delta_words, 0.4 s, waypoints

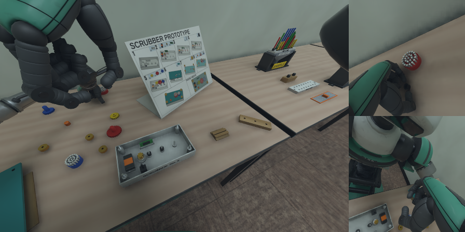R -106 97 134, 0 100 -1, -41 -1 -91, 10, tips 18 29 106, 17 65 108, 6 43 74, -10 40 66, -22 39 60. L -381 376 472, 0 100 -1, 74 -1 -68, 13, tips 17 -27 106, 18 -66 107, 6 -43 74, -10 -40 66, -22 -39 59. Base. Head 0 26. Camera 371, 0 72 69, 100 0 0

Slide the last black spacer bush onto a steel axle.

R right 0t500500500i500500500m500500500r500500500l500500500 L down 3 tipaway 0 close 5t500497498i500503499m500500498r500500499l501500499 B500500500
